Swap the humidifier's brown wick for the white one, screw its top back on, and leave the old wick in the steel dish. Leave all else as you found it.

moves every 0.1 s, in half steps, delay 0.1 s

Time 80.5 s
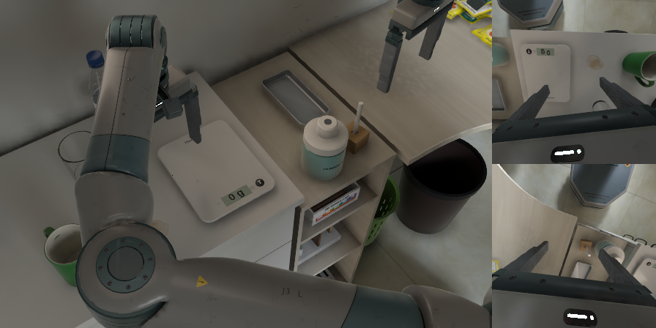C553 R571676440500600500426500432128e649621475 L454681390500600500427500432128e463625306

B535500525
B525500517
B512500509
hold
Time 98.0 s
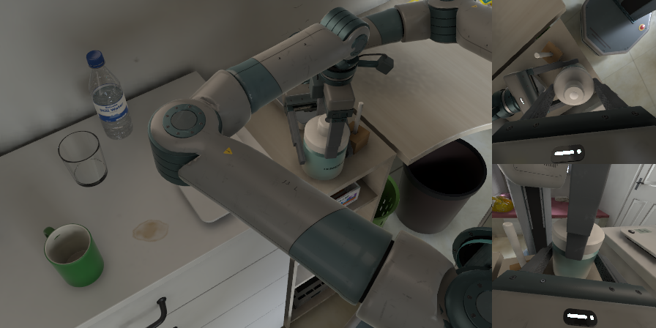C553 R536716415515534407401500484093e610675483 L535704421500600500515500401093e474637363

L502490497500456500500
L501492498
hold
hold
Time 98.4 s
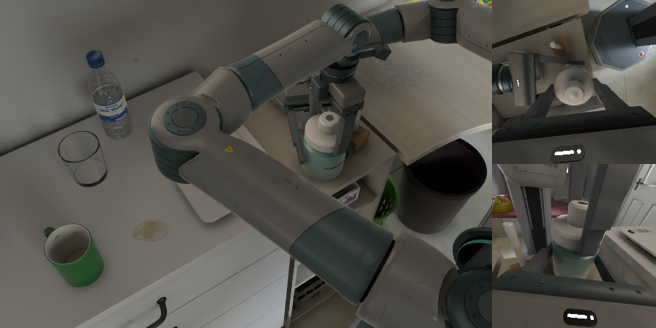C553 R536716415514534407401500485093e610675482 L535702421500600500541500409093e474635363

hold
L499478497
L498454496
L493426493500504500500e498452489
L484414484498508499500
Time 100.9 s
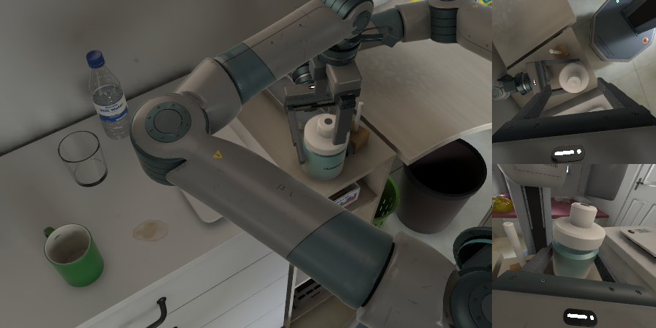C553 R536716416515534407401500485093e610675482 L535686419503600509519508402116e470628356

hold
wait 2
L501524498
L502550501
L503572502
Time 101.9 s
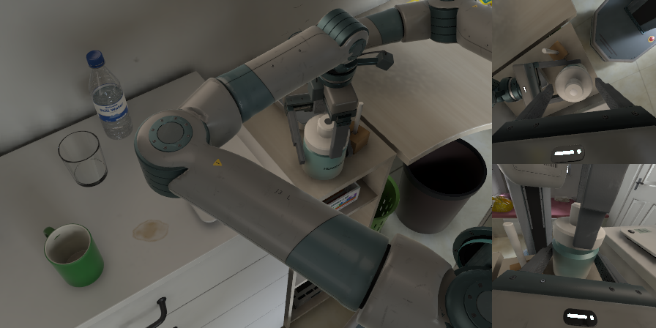C553 R536716416514534407401500485093e610675482 L535700420503600509519509402106e470636358

hold
hold
hold
L499498497500500500460
L499498497500500500460
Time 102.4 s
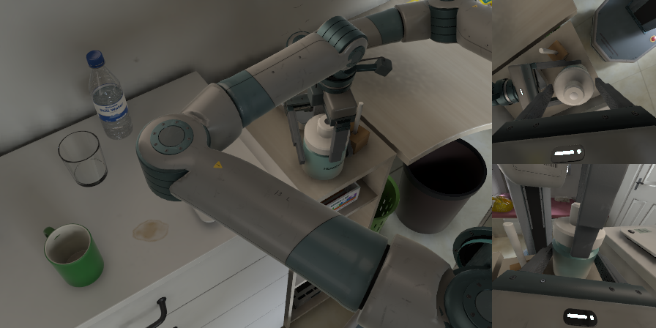C553 R536716416515534407401500485093e610675482 L535703420503599510519509402106e470639358

L499498497500500500460
L499500497500500500490
L501500498500500500490
L501500498500500500490
hold
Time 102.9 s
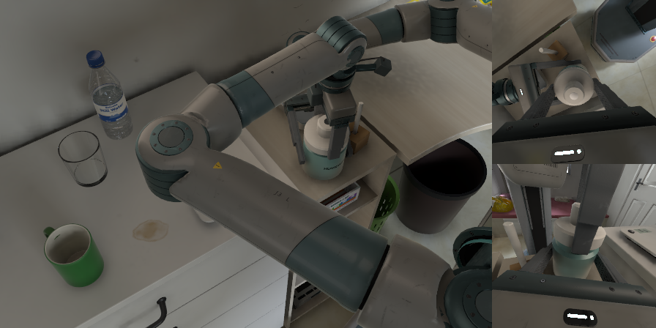C553 R536716416515534407401500485093e610675482 L535703420503599510519509402092e470639358

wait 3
L501484498493500503500
L500466500485500504500
L502438501484500506500
L498422496487502505500
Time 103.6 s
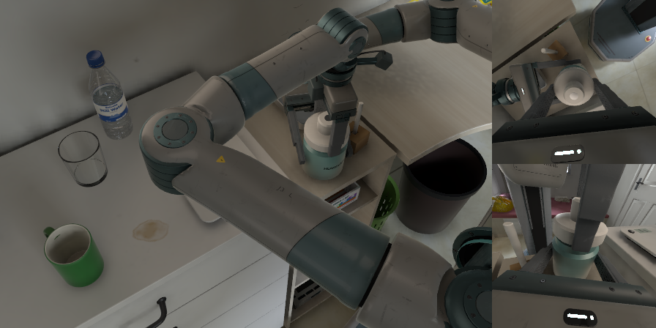C553 R536716416515534407401500485093e610675482 L535700421502600504519504402092e471637360

L475426473493504503500
L447442447497508498500
L422466426498510496500
R499498497500500500516 L410484415496512495500
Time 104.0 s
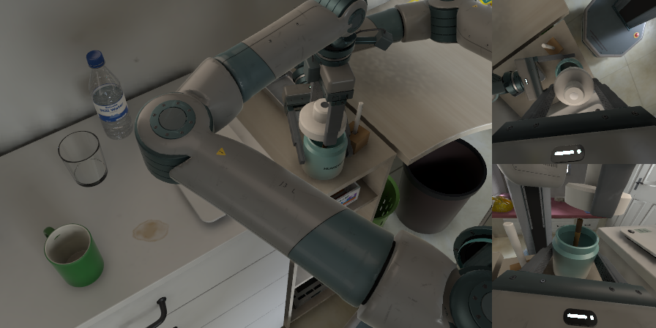C553 R536716416514534407401500485093e610675482 L530688416501600500516500401092e471629358

L407494413495512497500e440510389
L409498414495512497500e445510385
L421496424497510498500
L440498440497508498500
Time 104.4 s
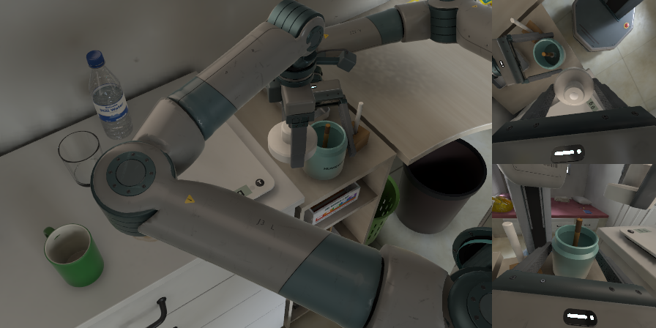C553 R536716416514534407401500485109e610675482 L514687401504600498509498400092e460630339

L465498462
L485498483
hold
hold
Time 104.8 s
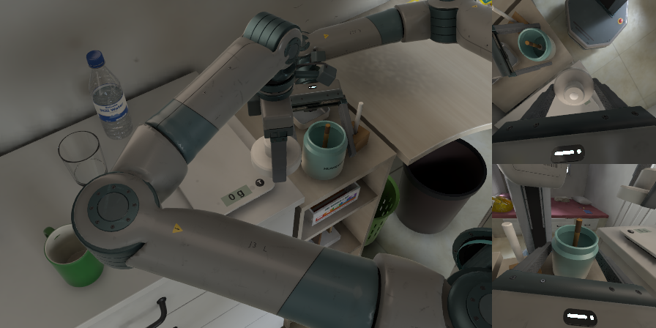C553 R536716415514534407401500485109e610675482 L507687395504600497506497400092e456631328

hold
hold
hold
L503498499
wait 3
R502476501
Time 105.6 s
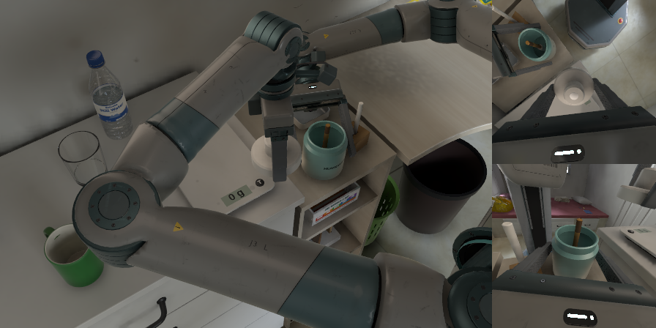C553 R536716415514534407401500485109e610675482 L507687395504600497506496400092e457631328

R501454506
R500428510
R500418510
R500422510
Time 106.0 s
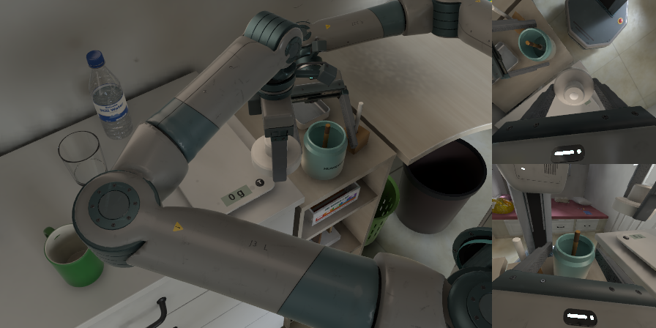C553 R536708417514534407401500485109e610672484 L507687395504600497506496400092e457631328

R502436508e497464508
R501460506e495478504
R501478503
hold
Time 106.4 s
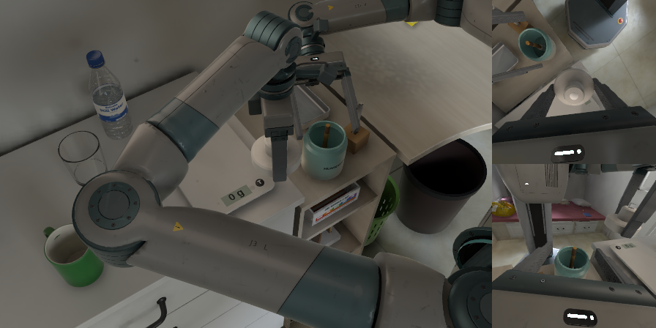C553 R536698418514534407401500485109e611666485 L507687395504600497506496400092e457631328

hold
hold
R501500498500500500460
R501500498502500501460
R501498498502500501460
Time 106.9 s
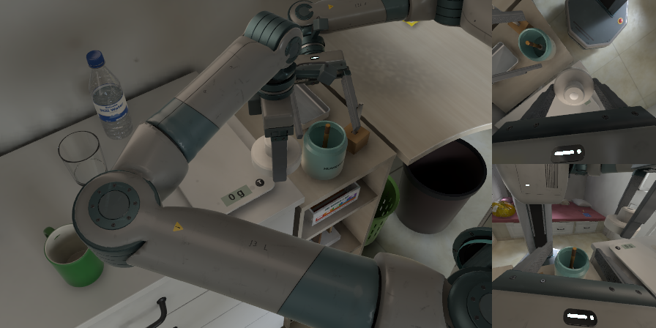C553 R536698419514534407401500485107e611666485 L507687395504600497506496400092e457631328

R502498497500500500460
R501498498500500500460
R501498498500500500470
R501498498
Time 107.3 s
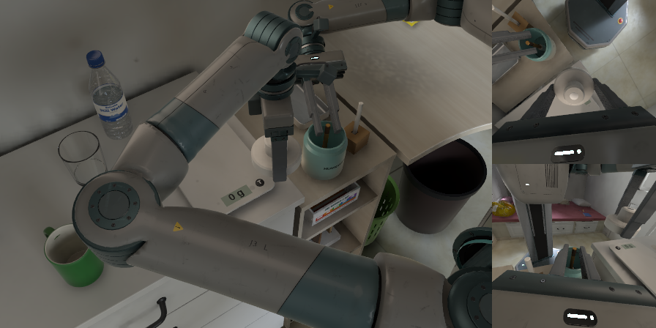C553 R536698418514534407401500485027e611666485 L507687395504600497506496400092e457631328

R501498498500500500497
hold
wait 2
R501470498
R501442498
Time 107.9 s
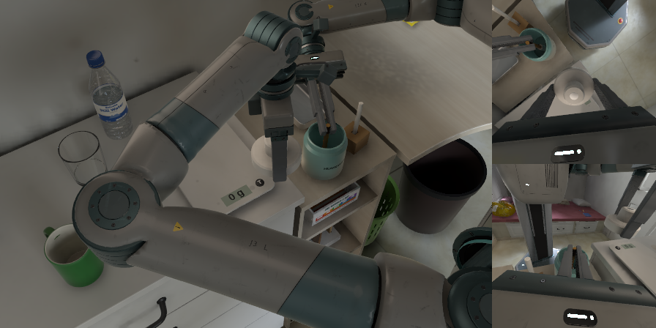C553 R536698418514534407401500485009e611666485 L507687395504600497506496400092e457631328

R501410498
R501394498502500501500e494442508
R501386503508498503500
R499392512515496506500
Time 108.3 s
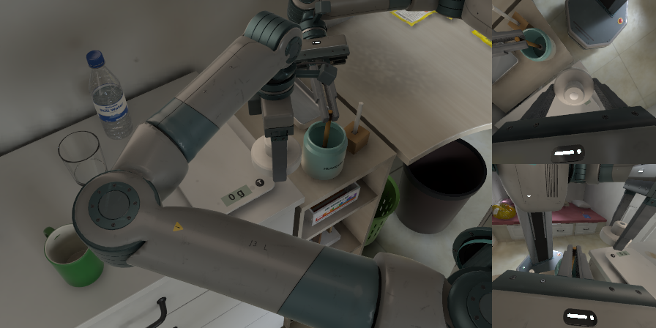C553 R536685419514534407401500485009e611660487 L507687395504600497506496400092e457631328

R500430529534492511500
R497472547552490516500
R494502562566488521500e486408495
R492514569572486525500e490410493
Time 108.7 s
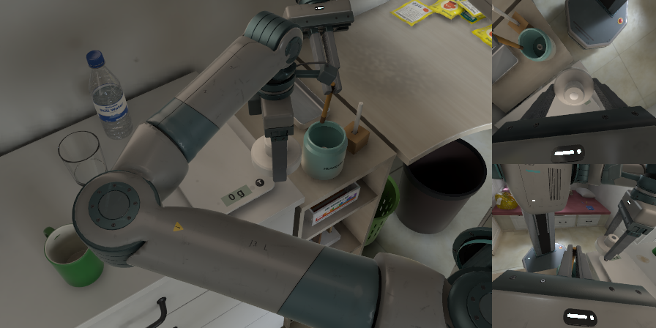C553 R535672423515551415402497481009e610645487 L507687395504600497506496400092e457631328

R490530575577484526500e496418492
R489548577577484526500e500436493
R489576577575486525500e505458496
R489598577575486525500
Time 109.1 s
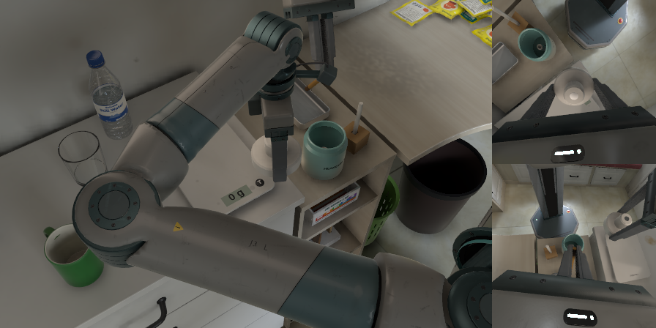C553 R534677436511584447405493470009e610630486 L507687395504600497506496400092e457631328

R488616574571486524500
R488622571567486522500
R487620566563488521500
R488612560559488520500
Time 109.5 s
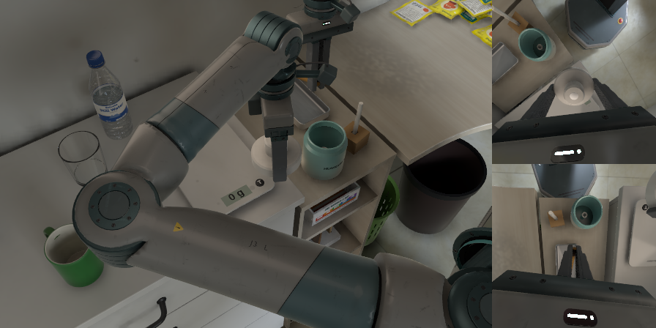C553 R531696449501599488409496460009e611629487 L507687395504600497506496400092e457631328

R490590547548490518500
R494564534537492513500e487522498
R496534519e489512498
R499514509e494504498
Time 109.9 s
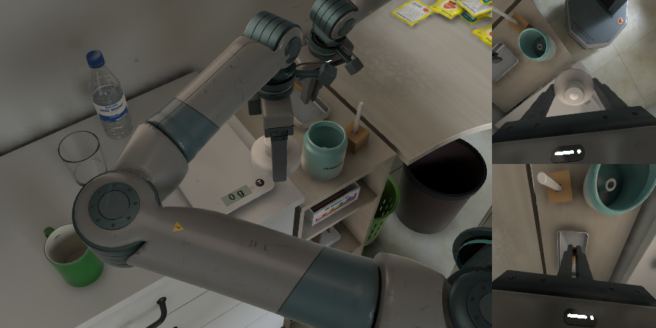C553 R529714458490598518412499453009e610634487 L507687395504600497506496400092e457631328

hold
hold
hold
hold
hold
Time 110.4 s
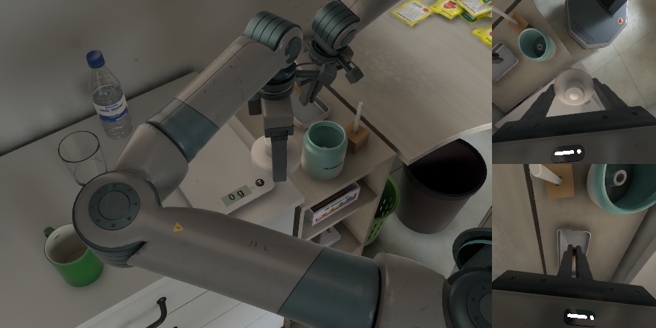C553 R529716460488597522412500453009e609634487 L507687395504600497506496400092e457631328

hold
hold
R503500499
R504500501
hold
R503498499502500501500
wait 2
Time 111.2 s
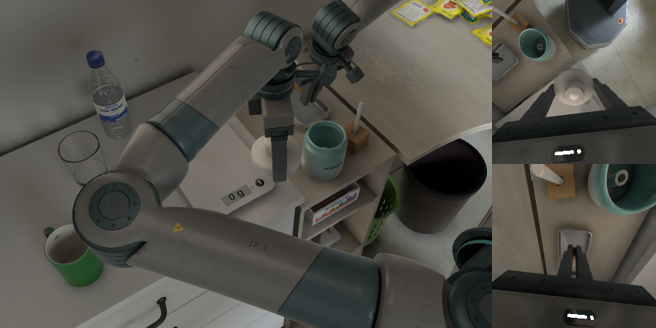C553 R529716460488597522412500453009e610634487 L507687395504600497506496400092e457631328

R501514498500498500500
R501530498500496500500
R503542499500494500500
R502540501500494500500
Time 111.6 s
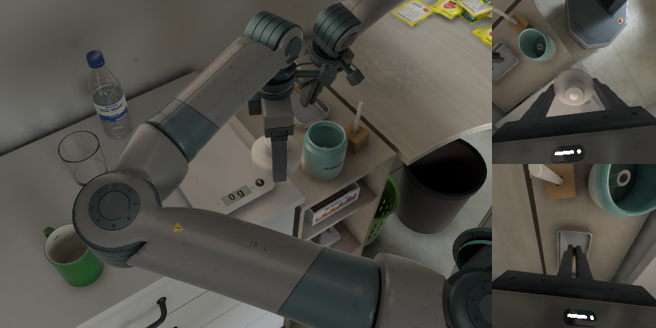C553 R530718460488597522412500452009e609636487 L507687395504600497506496400092e457631328

R503534499
R501526498
hold
R501506498500498500513
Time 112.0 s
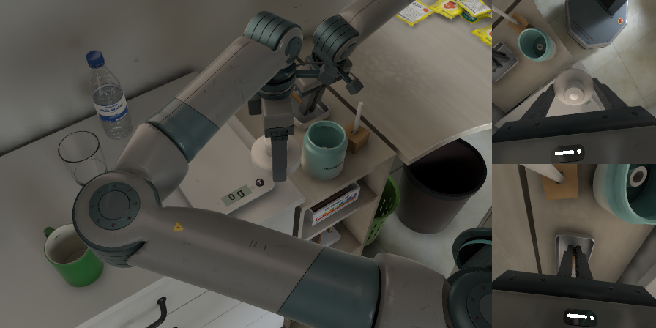C553 R530725460488597522414500449009e609640487 L507687395504600497506496400092e457631328

hold
hold
hold
hold
hold
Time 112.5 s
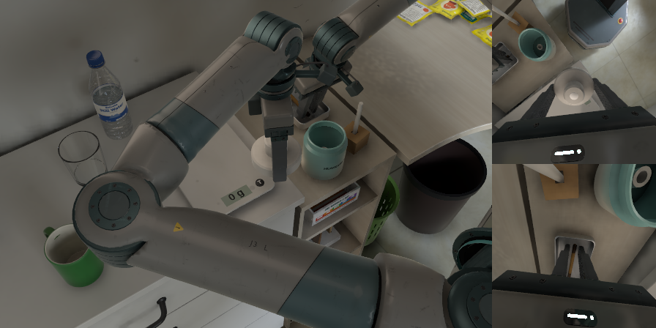C553 R530726460488597521414500449022e609640487 L507687395504600497506496400092e457631328

R501470498
R503444499499502502503
R508428496489504498500
R517434492476508493500
R530446489457512485500
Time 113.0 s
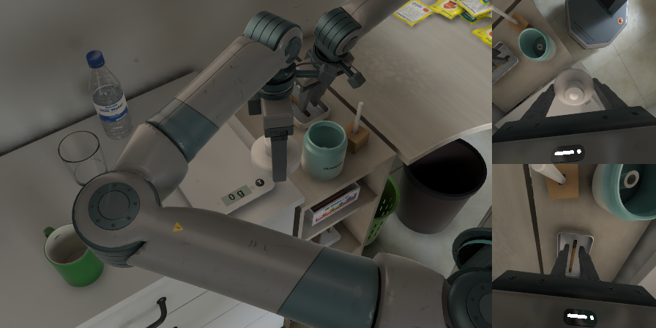C553 R530719460488597520414499449025e611637487 L507687395504600497506496400092e457631328

R538458487442514482505 L502498501
R543464483434516479500
R544464482430518479500
R545464477430520479500e529532507
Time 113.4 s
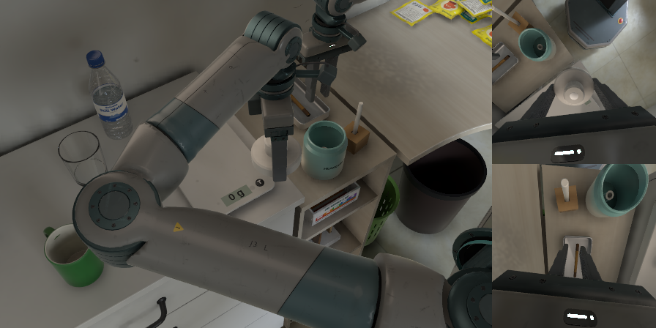C553 R536710458498600491410494458030e618636489 L507687395504600497506496400092e457631328

R542462473428520478505e525536505
R543462469428520478500
R542460466428518478500
R544460464428518478500
